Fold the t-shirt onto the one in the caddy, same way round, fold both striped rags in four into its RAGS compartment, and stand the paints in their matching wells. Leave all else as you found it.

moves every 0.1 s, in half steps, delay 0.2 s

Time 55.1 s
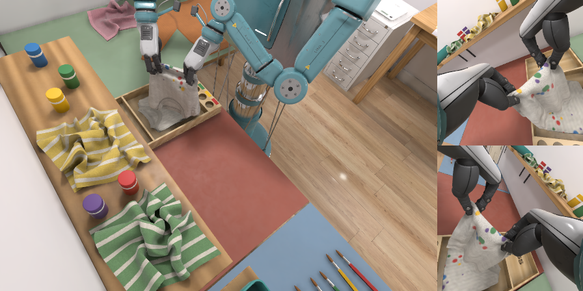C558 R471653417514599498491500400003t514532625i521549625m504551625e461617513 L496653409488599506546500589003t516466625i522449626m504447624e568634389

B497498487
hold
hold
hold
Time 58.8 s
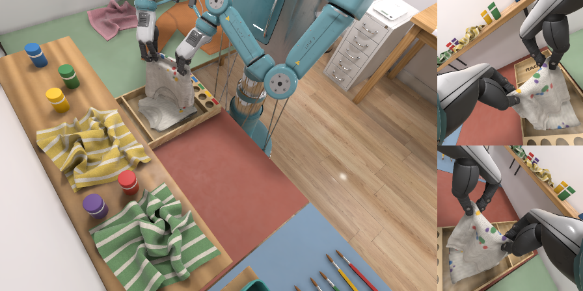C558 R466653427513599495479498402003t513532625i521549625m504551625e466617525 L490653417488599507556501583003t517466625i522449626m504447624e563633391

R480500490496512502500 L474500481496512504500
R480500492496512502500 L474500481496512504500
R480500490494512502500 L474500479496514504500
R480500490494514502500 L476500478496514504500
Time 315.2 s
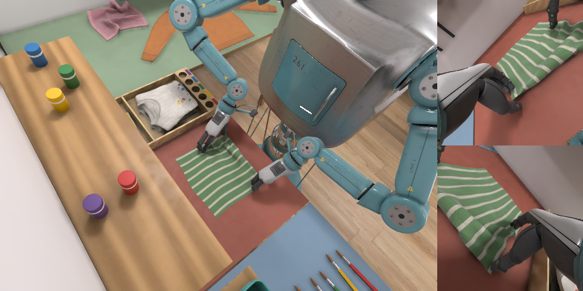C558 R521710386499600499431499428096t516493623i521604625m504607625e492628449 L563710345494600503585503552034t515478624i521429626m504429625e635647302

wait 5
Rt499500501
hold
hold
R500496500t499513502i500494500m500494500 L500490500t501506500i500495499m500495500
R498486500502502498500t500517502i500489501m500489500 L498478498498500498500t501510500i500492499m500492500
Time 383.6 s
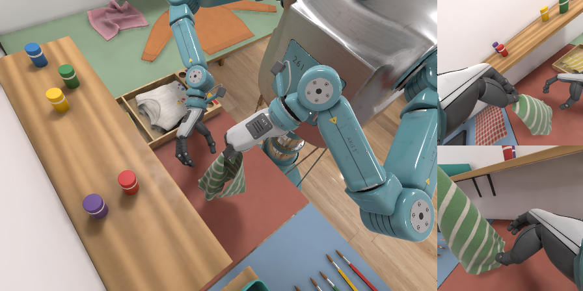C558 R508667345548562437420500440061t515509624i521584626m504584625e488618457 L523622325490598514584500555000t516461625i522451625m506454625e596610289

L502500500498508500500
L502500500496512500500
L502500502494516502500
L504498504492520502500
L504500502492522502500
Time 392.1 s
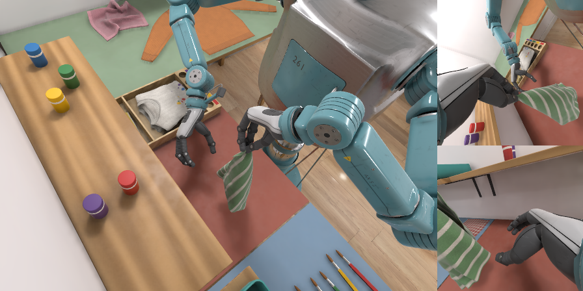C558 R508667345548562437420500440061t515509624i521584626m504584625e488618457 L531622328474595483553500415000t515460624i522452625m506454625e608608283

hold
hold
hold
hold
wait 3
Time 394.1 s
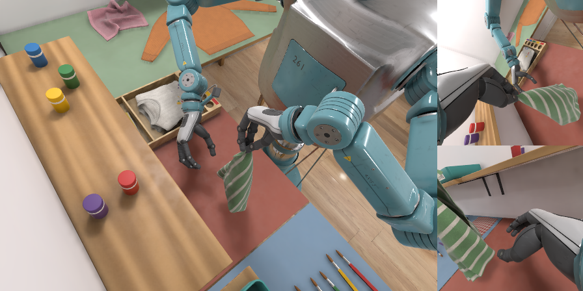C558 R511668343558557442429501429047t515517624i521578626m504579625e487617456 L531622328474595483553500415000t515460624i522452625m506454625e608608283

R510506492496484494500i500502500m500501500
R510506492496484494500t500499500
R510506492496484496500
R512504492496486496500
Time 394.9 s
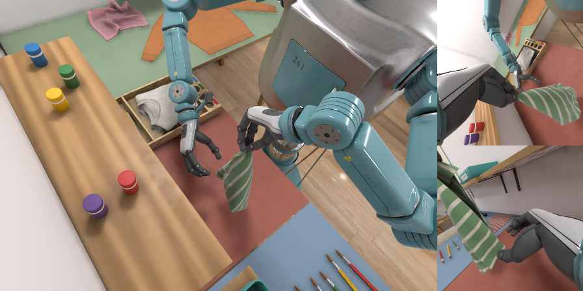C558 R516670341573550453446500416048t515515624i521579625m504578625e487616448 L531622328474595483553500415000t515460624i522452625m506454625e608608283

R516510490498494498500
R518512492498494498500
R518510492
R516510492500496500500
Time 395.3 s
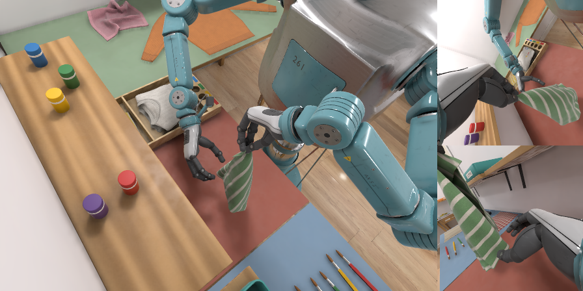C558 R519672338576548457451500413048t515515624i521579625m504578625e487617444 L531622328474595483553500415000t515460624i522452625m506454625e608608283

R514510492500494500500
R512508494
R508506496500498498500
R504502498
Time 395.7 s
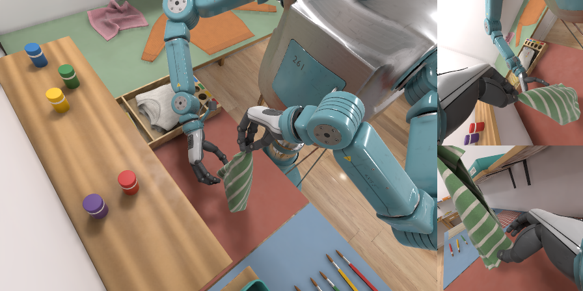C558 R523674337578548460454500411048t515515624i521579625m504578625e488619441 L531622328474595483553500415000t515460624i522452625m506454625e608608283

R502500498
hold
hold
Rt500503500i500497500m500497500
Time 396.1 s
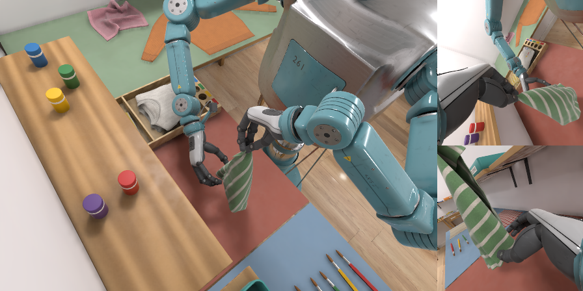C558 R524675336579547460455501411048t515515624i521579625m504578625e489620440 L531622328474595483553500415000t515460624i522452625m506454625e608608283

Rt500505500i500495500m500495500
Ri500495500
Rt500504500i500495500m500495500
Rt500504500i500495500m500495500
Ri500495500m500495500
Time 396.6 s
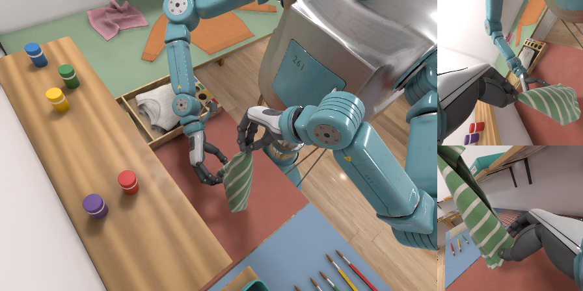C558 R524675336579547460454501411040t515519624i521574625m504574625e489620440 L531622328474595483553500415000t515460624i522452625m506454625e608608283

Rt500504500i500495500m500495500
Rt500504500i500495500m500495500
Rt500504500i500495500m500495500
Rt500504500i500495500m500495500
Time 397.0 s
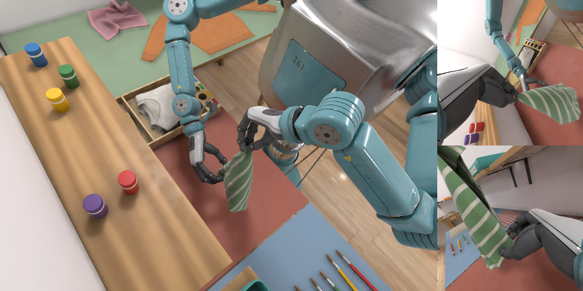C558 R524675336579547460454501411029t515523624i521568625m504568625e489620440 L531622328474595483553500415000t515460624i522452625m506454625e608608283

Rt500504500i500495500m500495500
Rt500504500i500494500m500495500
Rt500504500i500494500m500495500
Rt500504500i500494500m500495500
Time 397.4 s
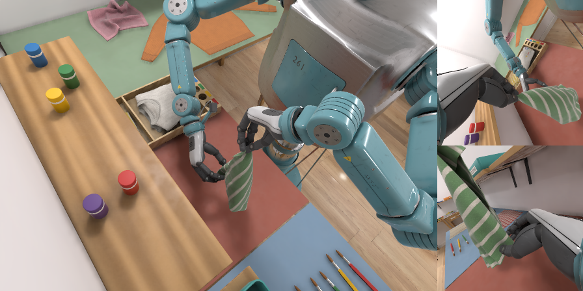C558 R524675336579547460454501411019t515528624i521562626m504562625e489620440 L531622328474595483553500415000t515460624i522452625m506454625e608608283

Rt500505500i500494500m500495500
Rt500505500i500494500m500495500
Rt500505500i500494499m500495500
Rt500505500i500493499m500495500
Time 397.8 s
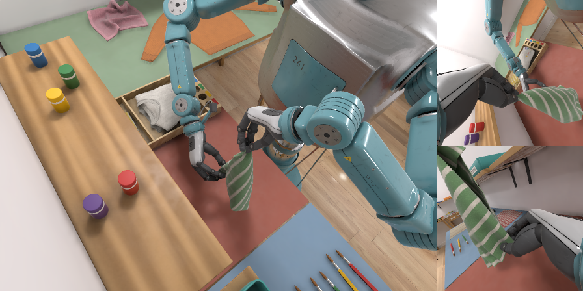C558 R524675336579547460454501411007t515533624i521555626m504555625e489620440 L531622328474595483553500415000t515460624i522452625m506454625e608608283

Rt500505500m500495500
Rt500506500m500494500
Rt500507499
Rt500510497i499494498m500497498
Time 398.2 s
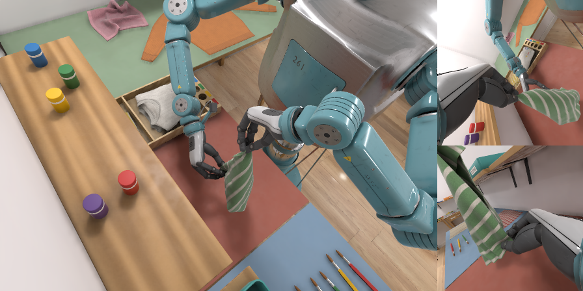C558 R524675336579547460454501411000t515536625i522550626m504550626e489620440 L531622328474595483553500415000t515460624i522452625m506454625e608608283

Rt501521492i498487494m500493495
Rt503531487i497480491m501490494
Rt503533485i497479490m501489494
hold
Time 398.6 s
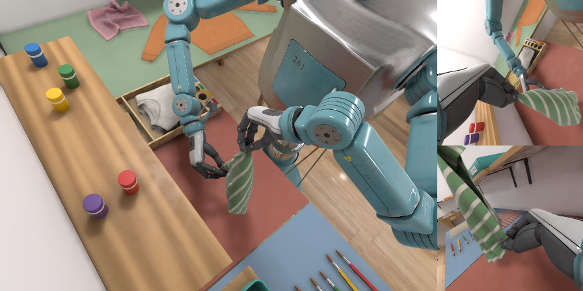C558 R524674336579547460454501411000t515537625i522550626m504548625e489620440 L531622328474595483553500415000t515460624i522452625m506454625e608608283

hold
hold
hold
hold
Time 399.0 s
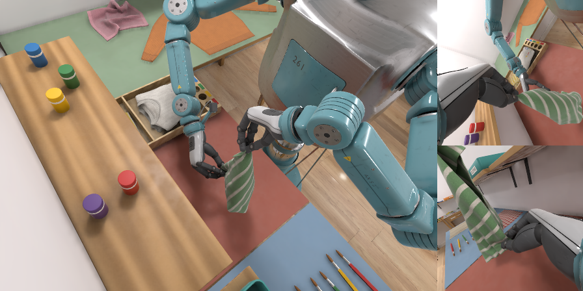C558 R524674336579547460454501411000t516537625i521550626m506548626e489620440 L531622328474595483553500415000t515460624i522452625m506454625e608608283

hold
hold
hold
hold
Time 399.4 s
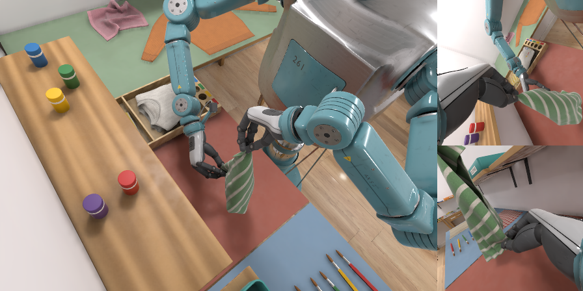C558 R524674336579547460454501411000t516537625i521550626m506548626e489620440 L531622328474595483553500415000t515460624i522452625m506454625e608608283

hold
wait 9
R500500506500500502500 L502502498500496500500
R498498512502502506500 L504504498500492498500
R496494516506506510500 L508506498502486498500
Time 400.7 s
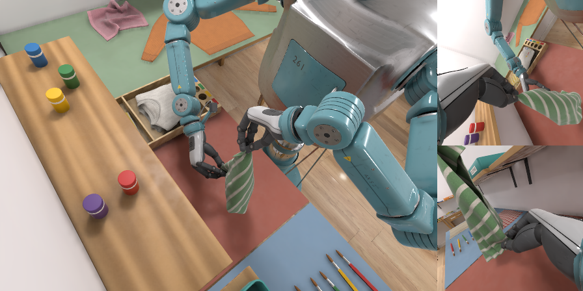C558 R524675336579547460454500411000t516537625i521550626m506548626e489620440 L531622328474595483554500416000t515460624i522452625m506454625e608608283

R496492520508508510500 L510506496502482496500
R496490524510508512500 L512508496502480496500
R497490528512510514500 L512508496500478496500
R497488528512510514500 L512510496502476494500
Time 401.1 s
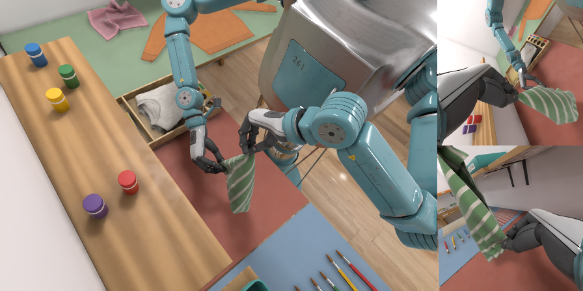C558 R523674340574554459451501413000t515537625i521550626m506548626e487617443 L533623327479596482563499422000t515460624i522451625m506454625e610608283

R497490528510510514500 L510510496502476494500
R497490526510510514500e490462508 L510512496502476494500
R498488524512510514500e490458502 L510512496502476496500
R498486524512510514500e492458500 L510512496502476496500
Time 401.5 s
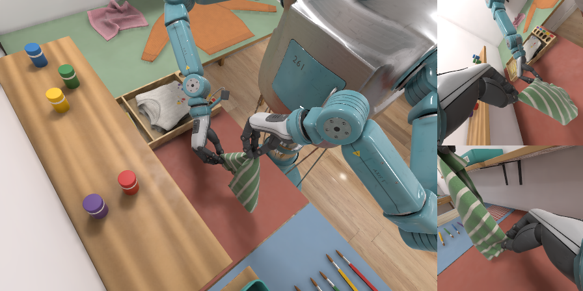C558 R522672346564565459444503417000t515537625i521550626m506548626e485610448 L536626326486597480575497434000t515460624i522451625m506454625e612608282

R501488526514508512500e494460500 L510512498504476496500
R499488526514508512500e496462498 L510514498504476496500
R498488524514510512500e496464498 L510514496504476494500
R500488524514510512500e498466494 L510514496504476494500
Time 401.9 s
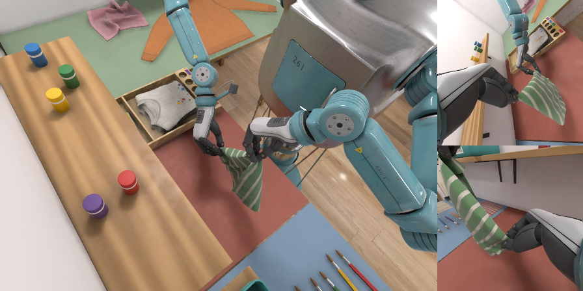C558 R521669352555574461438505422000t515537625i521550626m506548626e483601448 L538628326492598480586496449000t515460624i522451625m506454625e613609282

R500486524514508512500 L508514496504476496500
R500486522514508512500 L508516498502476496500
R502486520514510512500 L508516498502476496500
R502486520514510512500 L506516500504476496500
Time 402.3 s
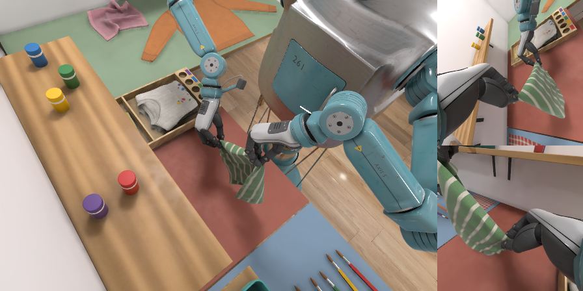C558 R520667357545582465432506427000t515537625i521550626m506548626e483594448 L540631325499598482593494465000t515460624i522451625m506454625e614610282

R502484522514508510500 L506516500506476498500
R502482520516508510500 L508516500506476498500
R502482520516510510500 L506518498504476498500
R502484518514510510500e504464478 L506518500504476496500
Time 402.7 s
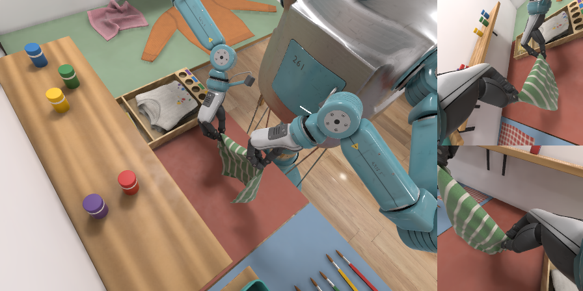C558 R520664362536589471426508433000t515537625i521550626m506548626e483588446 L542635325505599485598493482000t515460624i522451625m506454625e614611283

R504484518514508510500 L506518502504476496500
R504482518516508510500 L504518502504476498500
R504482516516510508500 L504520502506476498500
R506482514516510508500 L504520502506476498500
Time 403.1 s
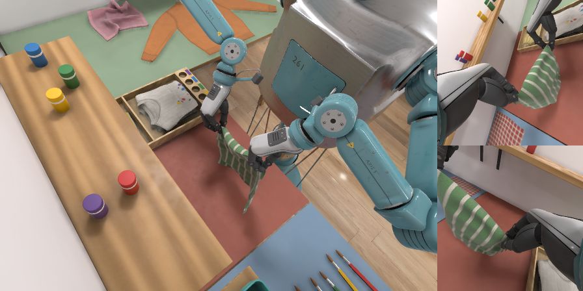C558 R521660366527594479421510439000t515537625i521550626m506548626e484581441 L543639325509599490600491499000t515459624i522450625m506454625e614614283

R506482514516508508500 L504520502506476498500
R504482514516508508500 L504520504504476498500e498508502
R506482514516508506500 L502520504504476500500
R506482514516508506500 L502520506504476500500
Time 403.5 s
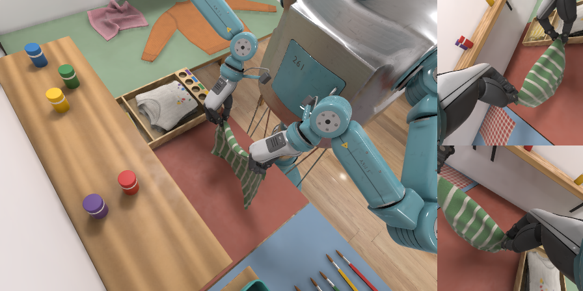C558 R522657370521597489417512446000t515537625i521550626m506548626e486574435 L544643326512599496598489517000t515459624i522450626m506454625e613617284

R506482512516508508500 L502520506506478498500
R506482510516508506500 L502518506506478500500
R506484508514508506500 L502516506504480500500
R504488508510506504500e518476480 L500514504502486500500
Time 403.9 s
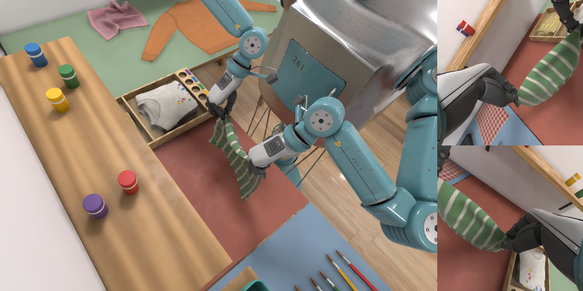C558 R522653373515599499413513453000t516537625i521550626m506548626e489568430 L545648327513599502594487533000t516459624i522449626m506455625e612619286

R502492506508504504500e512480486 L500510504502490500500
R500496502 L500504502502494500500
hold
Li497521490
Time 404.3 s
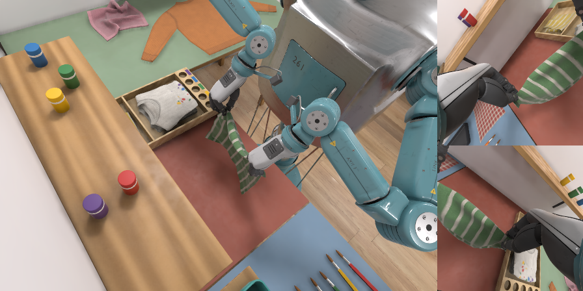C558 R523650375513599506411514457000t516537625i521550626m506547626e492564426 L545650328512599505590486542000t516459624i522449626m506455625e611622287

hold
hold
hold
hold
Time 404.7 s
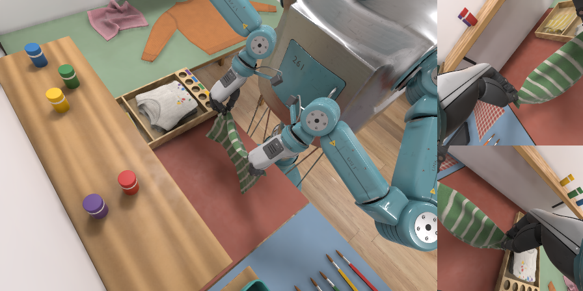C558 R523650375513599506411514457000t516537625i521550626m506547626e492564425 L545650328512599506590486542000t516458624i521449626m506455624e611622287

hold
hold
hold
hold
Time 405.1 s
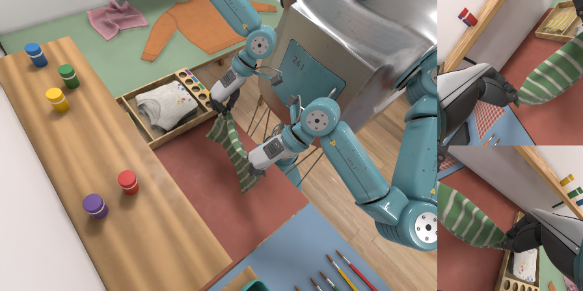C558 R523650375513599506411514457000t516537625i521550626m506547626e492564425 L545650328512599506590486542000t516458624i521449626m506456624e611622287

hold
hold
hold
hold
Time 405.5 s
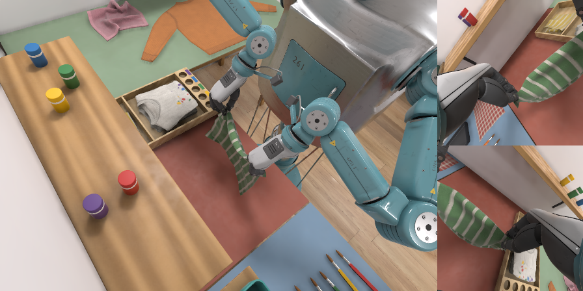C558 R523650375513599506411514457000t516537625i521550626m506547626e492564425 L545650328512599506590486542000t517458624i521449626m506456624e611622287

hold
hold
hold
hold
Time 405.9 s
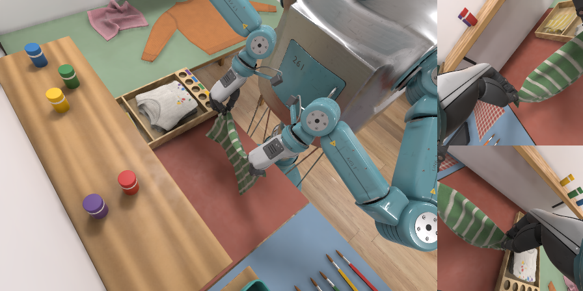C558 R523650375513599506411514457000t516537625i521550626m506547626e492564425 L545650328512599506590486542000t517459624i521449626m506456624e611622287

hold
hold
hold
hold
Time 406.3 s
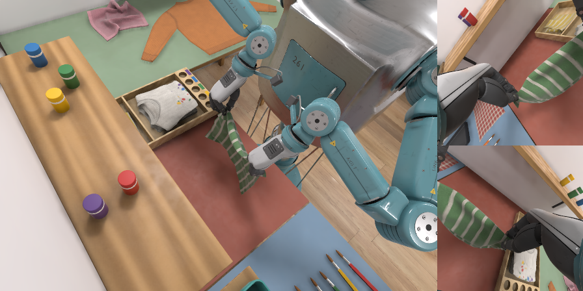C558 R523650375513599506411514457000t516537625i521550626m506547626e492564425 L545650328512599506590486542000t517459624i521449626m506456624e611622287

hold
hold
hold
hold
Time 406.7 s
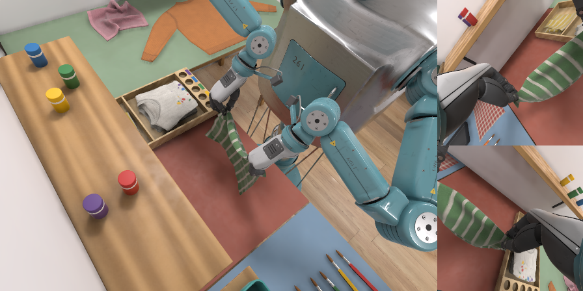C558 R523650375513599506411514457000t516537625i521550626m506547626e492564425 L545650328512599506590486542000t517459624i521449626m506456624e611622287

hold
hold
hold
hold
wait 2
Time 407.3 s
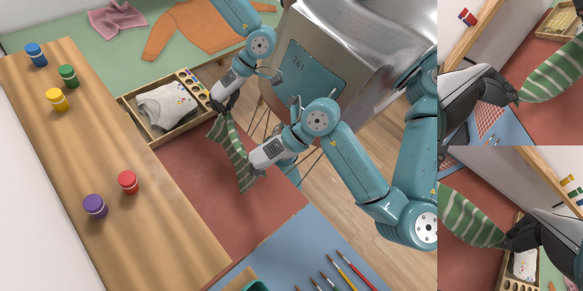C558 R523650375513599506411514457000t516537625i521550626m506547626e492564425 L545650328512599506590486542000t517459624i521449626m506456624e611622287

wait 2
R502506498 L504500502
R504512498500498498500 L510502502500498498500
R504520496502496498500 L514504502500494498500
R502526494502494498500 L516504502502494498500
R502532492500492498500 L518506502502494498500
R502534494500492498500 L518510502502492498500
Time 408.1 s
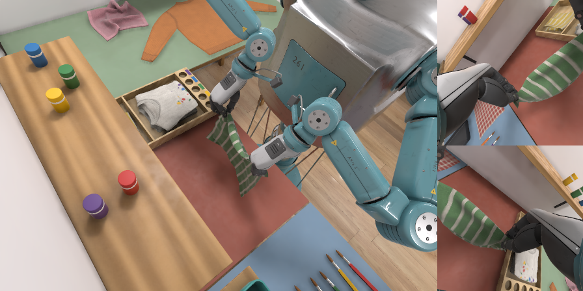C558 R524653374513599507411515456000t516537625i521550626m506547626e492565424 L547650329513599506589486544000t517459624i521449626m506456624e612622287

R502536494500492498500 L514514502502490498500
R500534494500492498500 L510516500502492498500
R498536494502494500500 L506518498500494498500
R498536496500494500500e500520488 L502520498500494498500e504504502
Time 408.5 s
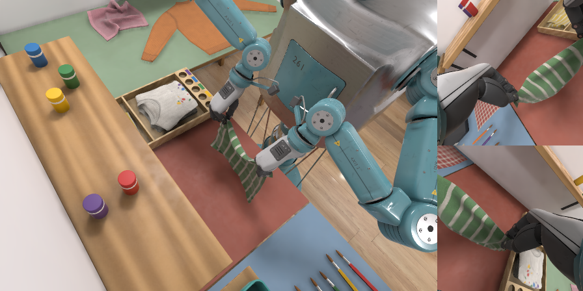C558 R524660373514599508414517451000t516537625i521550626m506547626e491571422 L550652329514599508586484549000t517458624i521448626m506456624e614623287

R496536496498496502500 L498526498500496500500
R492536496 L496534496498498504500
R490530494496500504500 L494530492496500506500
R486518490496500506500 L490520488496500506500
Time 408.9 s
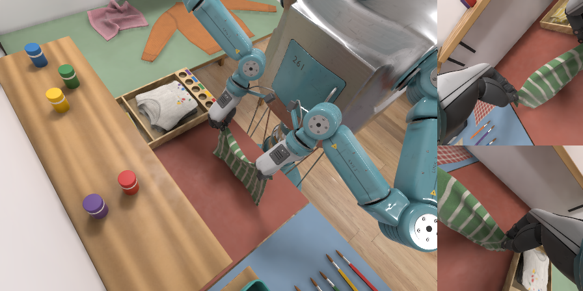C558 R524668372514599509417516447000t516537625i521550626m506548626e490576419 L551657329514599509584483552000t517458624i521448626m506457624e615625288

R480510488496500508500 L482512486496500506500
R476506484496500508500 L474508483496500508500
R470506481494500508500 L468506481496500508500
R468504479494500506500 L468506479494500508500
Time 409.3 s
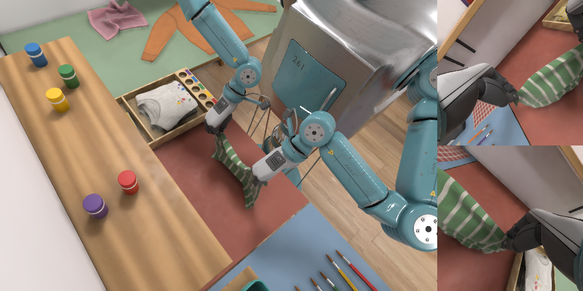C558 R520672370510599506416512447000t516537625i521550626m506547626e490580418 L548662326510599506584488553000t517458624i521448626m506457624e618627288

R470504479496500506500e492524512 L468506479494500508500
R474506481496500508500e494522506 L470506481496500508500
R476510484494500510500e498520500 L472510483494500508500
R478512486492500510500e496526504 L476514482494500510500
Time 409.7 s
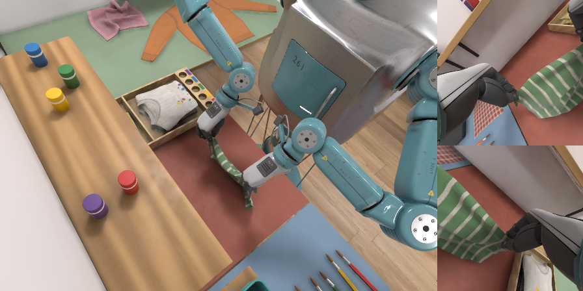C558 R514673365505600503416506447000t515537625i521550626m506547625e489583419 L541663322505600503585495553000t517458624i521448626m506457624e617627288

R478514486492500510500e496536506 L478518484494500510500
R480518486494500510500e498534502 L478520486494500510500
R480518486494500510500e500530500 L476522486494500510500
R482518486492500510500e500532502 L478524486492500510500
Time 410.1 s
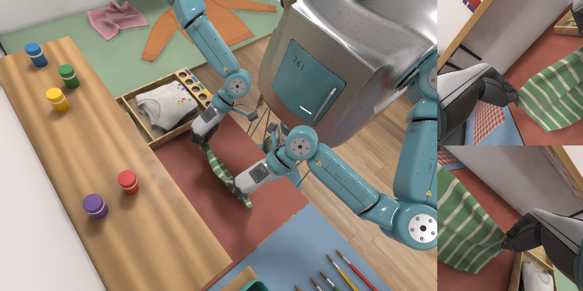C558 R508676362498600498416497446000t515537625i521550626m506547625e488588420 L536666318498600499585502553000t518458624i521448626m506457624e617628289

R480520488492502510500e498538506 L478524484492500512500
R480520488494500510500e500534504 L478524484494500512500
R482518488494500510500 L480526486494500510500
R482516486492500510500e502530504 L478524486494500510500
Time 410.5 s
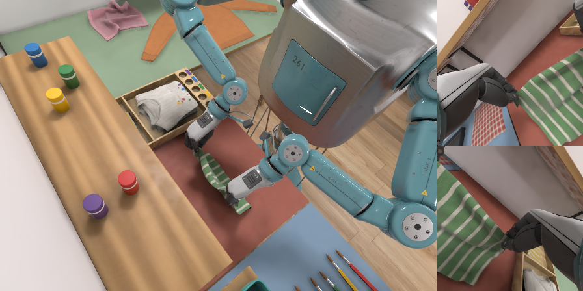C558 R504680359490599494416488447000t515537625i521550626m506547625e488595421 L530671315490599494584512552000t518458624i521448626m506457624e617631290

R482518488492500510500e502538508 L478522486494500510500
R482518488492500512500e504534504 L478522486492500512500
R482518488492500512500 L480524486492500512500
R484518488492500510500 L480524484492500512500
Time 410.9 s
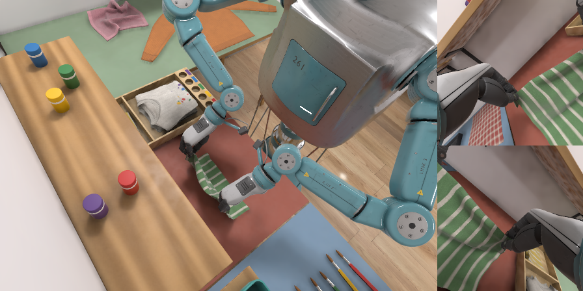C558 R499684356483598489417480448000t515537625i521550626m506547625e489602422 L525676311483598490583520552000t518458624i521448626m506457623e618633292

R482516488494500510500 L480524484492500510500
R482516488494500512500e506528500 L480524486494500510500
R482516488492500512500e506532504 L478524486494500512500
R484516490492500510500e506532506 L478524486492500512500
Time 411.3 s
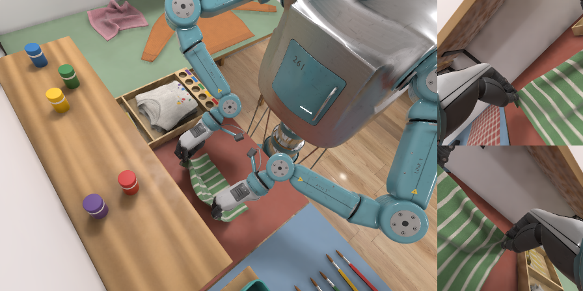C558 R495687353475596484419471449000t515537625i521550626m506547625e490607421 L520681308475595484581530550000t518458624i521448626m506457623e618636294

R484514488492500510500e508528504 L478522486492500512500
R482514490492500512500e508528504 L480524486494500510500
R484512488492500512500e508528504 L478522486494500510500
R484512488494500510500e508526504 L478522484494500510500
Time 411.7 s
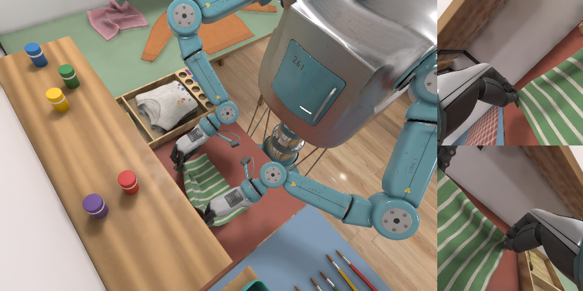C558 R491691351467592479422461451000t515537625i521550626m506547625e492614421 L515686305467592479578539549000t518459624i521449626m506457623e617640297

R484512488494500510500 L478522486494500512500
R484512490494500510500 L478522486494500510500
R486510492494500510500 L478520486494498510500
R486510492494500508500 L480518486494498510500
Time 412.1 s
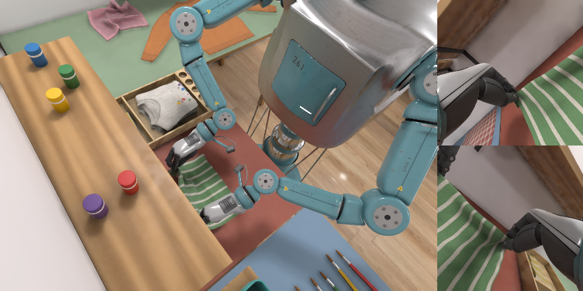C558 R487693348460588475425453453000t515537625i521550626m506547625e494619422 L510691302460588475575547547000t518459624i521449626m506457623e615643300

R488506494494500506500 L486514492496500506500e488504510
R492504496496500504500 L492510494496500504500e490500504
hold
R500502498 L498502500
